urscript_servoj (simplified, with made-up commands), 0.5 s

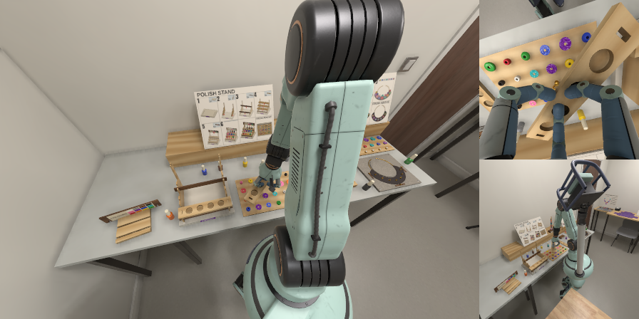R joints 42 16 141 24 17 -78, 240 -205 930, 8 0 -100, 97 23 8, 17, tips 0 -14 132, 17 8 132, -15 8 132. Torso joints 307. Base. Head -43 49. Camera 27 157 1557, 48 -45 -75, -68 -73 0
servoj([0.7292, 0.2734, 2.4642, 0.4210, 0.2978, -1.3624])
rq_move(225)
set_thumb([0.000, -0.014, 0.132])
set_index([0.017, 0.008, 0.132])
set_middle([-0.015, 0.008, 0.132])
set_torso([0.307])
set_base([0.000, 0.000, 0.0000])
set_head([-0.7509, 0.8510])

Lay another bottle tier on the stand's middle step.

servoj([0.2083, 0.2096, 2.4674, 0.0324, 0.2720, -0.0227])
rq_move(251)
set_thumb([0.000, 0.000, 0.121])
set_index([-0.009, -0.001, 0.111])
set_middle([0.010, -0.004, 0.110])
set_head([-0.7489, 0.8512])
